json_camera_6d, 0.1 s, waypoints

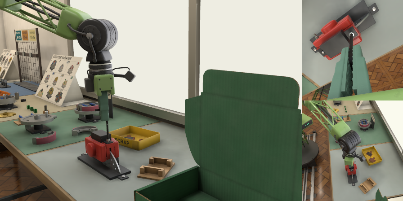R -132 61 889, 4 98 22, 33 19 -92, 4. Base. Camera 395, -2 -98 -21
{"arm": {"position": [-0.132, 0.061, 0.889], "rotation": [0.942, -0.109, 0.318, 0.334, 0.191, -0.923], "gripper": 0.004}, "base": [0.000, 0.000, 0.000]}

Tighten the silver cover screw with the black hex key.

{"arm": {"position": [-0.132, 0.057, 0.889], "rotation": [0.981, -0.086, 0.174, 0.188, 0.201, -0.961], "gripper": 0.000}, "base": [0.000, 0.000, 0.001]}
